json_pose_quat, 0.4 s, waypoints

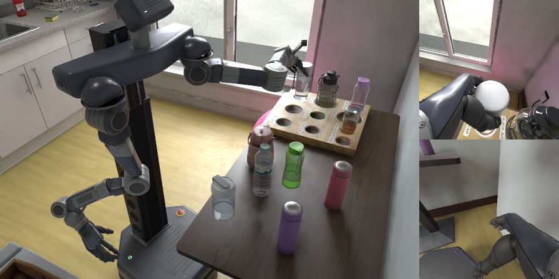R 62 -300 608, 27 54 -80, 89 -45 0, 96, tips 15 -12 123, 21 106 124, 4 106 125, -13 107 122, -28 104 102. L 237 860 941, 50 44 -74, 66 -75 1, 63, tips 15 -8 124, 21 -86 125, 4 -88 126, -13 -84 122, -28 -82 109. Base. Camera 886 -678 1692, -52 62 -59, 78 63 -3
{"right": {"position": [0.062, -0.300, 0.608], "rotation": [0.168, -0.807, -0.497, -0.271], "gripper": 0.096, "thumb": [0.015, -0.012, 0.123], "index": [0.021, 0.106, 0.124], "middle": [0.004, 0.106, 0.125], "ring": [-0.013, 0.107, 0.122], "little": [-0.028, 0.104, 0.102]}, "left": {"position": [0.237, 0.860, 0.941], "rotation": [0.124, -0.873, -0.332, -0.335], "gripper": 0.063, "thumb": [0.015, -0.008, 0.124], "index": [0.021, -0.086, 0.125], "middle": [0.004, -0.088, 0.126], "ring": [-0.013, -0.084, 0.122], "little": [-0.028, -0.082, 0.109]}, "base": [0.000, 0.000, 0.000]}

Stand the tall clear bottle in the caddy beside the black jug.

{"right": {"rotation": [0.168, -0.807, -0.496, -0.271]}, "left": {"position": [0.237, 0.860, 0.933], "rotation": [0.125, -0.873, -0.332, -0.335], "gripper": 0.049, "thumb": [0.017, -0.036, 0.120], "index": [0.021, -0.073, 0.125], "middle": [0.004, -0.077, 0.125], "ring": [-0.012, -0.080, 0.122]}}
